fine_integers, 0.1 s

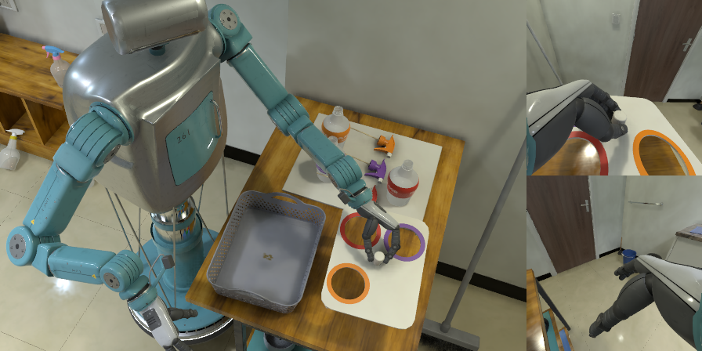R 415 -410 973, 47 40 -79, 64 -77 0, 96, tips 15 -12 123, 21 106 124, 4 106 125. L 676 -9 971, 30 -64 -71, -91 -42 0, 17, tips 15 -26 124, 21 -60 125, 5 -57 125. Base. Camera 808 -778 2151, -33 55 -77, 86 52 0
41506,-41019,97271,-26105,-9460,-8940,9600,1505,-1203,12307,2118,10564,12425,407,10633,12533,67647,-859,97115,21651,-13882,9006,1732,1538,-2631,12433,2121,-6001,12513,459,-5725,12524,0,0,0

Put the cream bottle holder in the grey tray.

41498,-41018,97278,-26105,-9462,-8941,9600,1500,-1198,12308,2123,10560,12426,403,10630,12534,67421,-874,97113,21645,-13884,9010,260,1720,-4631,11834,2028,-4662,12026,489,-4884,12143,0,0,0
